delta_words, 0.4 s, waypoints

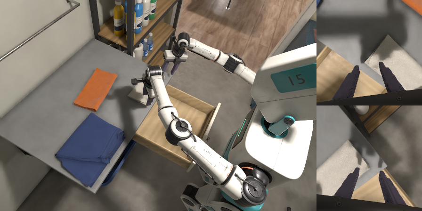R 174 970 888, -17 99 2, 96 16 25, 55. L 53 968 680, -5 99 14, -35 -15 92, 55. Base. Camera 1201, 10 83 55, 99 -12 0

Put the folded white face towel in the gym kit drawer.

R left 25 down 4 away 7 tipaway 2 L left 5 down 7 away 9 tipaway 0
